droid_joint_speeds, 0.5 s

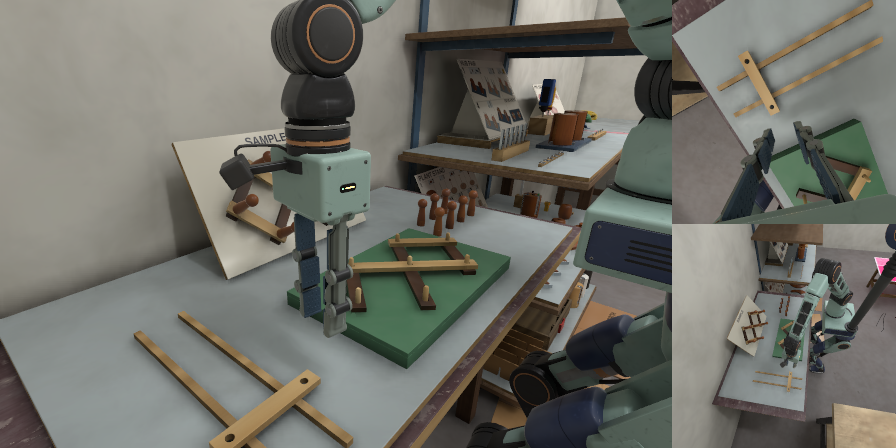R joints -47 38 15 100 -12 45 -11, 293 432 823, -1 0 -100, 98 -19 -1, 37. Torso joints 290. Base. Camera 25 705 1073, 63 -69 -36, -74 -67 0

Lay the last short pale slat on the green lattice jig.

[-0.22, 0.39, 0.01, -0.55, -0.08, 0.17, -0.19, 0.73, 0.000, 0.000, 0.000, 0.000]
